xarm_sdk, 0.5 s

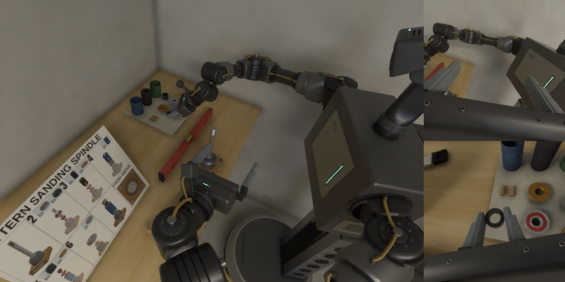R 689 -272 103, 71 4 -70, 6 -100 0, 31. L 431 149 400, -37 -93 -7, -92 36 14, 110. Camera 473 477 829, 1 -66 -75, -98 -15 11
right.set_servo_cartesian([689.3, -271.5, 102.5, 179.7, -45.2, 3.4])
right.set_gripper_position(239)
left.set_servo_cartesian([431.3, 149.1, 400.2, 115.9, -80.8, -47.3])
left.set_gripper_position(850)

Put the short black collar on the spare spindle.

right.set_servo_cartesian([631.1, -218.2, 205.7, 180.3, -44.9, 25.0])
right.set_gripper_position(125)
left.set_servo_cartesian([431.4, 149.7, 400.1, 115.9, -80.8, -47.3])
